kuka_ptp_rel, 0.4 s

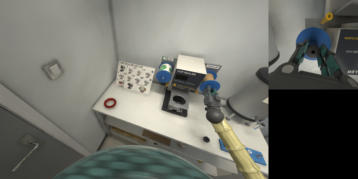R joints 167 134 8 126 -20 42 -101, 685 -527 299, 95 -31 0, 30 92 27, 38. Torso joints 771. Base. Camera 131 5 841, 70 5 -72, 7 -100 0

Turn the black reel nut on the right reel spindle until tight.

PTP_REL {A1 -0.35, A2 -0.89, A3 -0.13, A4 0.07, A5 -0.56, A6 -0.10, A7 0.66}
GRIP(54.3)
SET_torso({t1 -1.3})
